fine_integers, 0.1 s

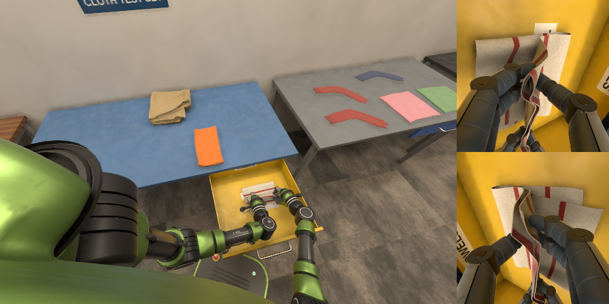R 523 -99 711, 36 37 -86, -71 -48 -51, 0, tips 0 -6 146, 12 4 148, -12 5 147. L 452 10 713, 48 20 -85, 71 48 51, 0, tips 0 5 146, 12 -5 147, -12 -5 147. Base. Head 20 55. Camera 100 24 1633, 54 20 -82, 34 -94 0
52309,-9895,71109,-23262,11942,-2146,0,0,-649,14583,1152,384,14774,-1151,483,14699,45234,1012,71268,13226,23962,6022,0,0,542,14603,1152,-467,14730,-1152,-488,14725,0,0,0,3490,9590

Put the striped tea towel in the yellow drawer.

52420,-9956,71115,-23241,11939,-2204,0,0,2587,12403,1151,-2348,13127,-1152,-2009,13204,45170,1160,71159,13204,23911,6097,0,0,-2690,12386,1151,2170,13181,-1152,2100,13230,-5,-8,1,3487,9593
